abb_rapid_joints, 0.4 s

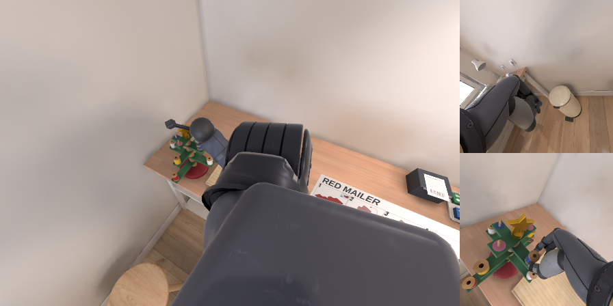R joints -13 13 32 128 -5 -92 55, 350 -491 225, 20 5 -98, 22 -98 0, 11, tips 16 28 124, 16 63 126, 7 45 63, -10 43 55, -22 42 51. L joints 9 79 -75 121 -28 -64 125, 337 410 119, 23 12 -97, -88 -41 -26, 0, tips 21 -44 80, 18 -48 125, 6 -43 74, -10 -40 66, -22 -39 60. Torso joints 882. Base. Head -71 52. Camera 74 -71 786, 20 -58 -79, -95 -32 0
T_ROB_R: MoveAbsJ [-12.6,12.8,31.6,127.7,-5.0,-91.6,55.1], vmax, fine, tool0;
T_ROB_R: g_MoveTo 10.6;
T_ROB_R: Set_thumb [16.2,28.4,124.3];
T_ROB_R: Set_index [15.8,63.2,125.5];
T_ROB_R: Set_middle [6.8,44.8,62.5];
T_ROB_R: Set_ring [-10.0,43.2,55.5];
T_ROB_R: Set_little [-22.0,42.2,50.7];
T_ROB_L: MoveAbsJ [8.8,79.2,-74.8,120.5,-27.6,-64.4,124.8], vmax, fine, tool0;
T_ROB_L: g_MoveTo 0.0;
T_ROB_L: Set_thumb [21.4,-44.2,80.4];
T_ROB_L: Set_index [17.7,-47.8,124.6];
T_ROB_L: Set_middle [6.4,-43.4,74.3];
T_ROB_L: Set_ring [-10.1,-40.1,66.5];
T_ROB_L: Set_little [-22.4,-38.8,59.8];
Set_torso [881.7];
Set_base [0.0,0.0,0.0];
Set_head [-71.0,52.1];

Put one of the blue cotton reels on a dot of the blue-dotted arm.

T_ROB_R: MoveAbsJ [-13.2,13.1,31.3,127.3,-4.8,-91.0,55.9], vmax, fine, tool0;
T_ROB_R: g_MoveTo 14.4;
T_ROB_R: Set_thumb [16.1,25.2,124.3];
T_ROB_R: Set_index [15.5,66.7,125.7];
T_ROB_R: Set_ring [-10.3,42.6,55.6];
T_ROB_R: Set_little [-21.6,42.2,50.6];
T_ROB_L: MoveAbsJ [8.8,79.3,-74.8,120.6,-27.5,-64.4,124.7], vmax, fine, tool0;
T_ROB_L: Set_thumb [22.2,-44.8,80.8];
T_ROB_L: Set_index [16.8,-47.9,125.0];
T_ROB_L: Set_middle [6.1,-43.1,75.0];
T_ROB_L: Set_ring [-10.0,-40.1,66.4];
T_ROB_L: Set_little [-22.4,-38.8,59.7];
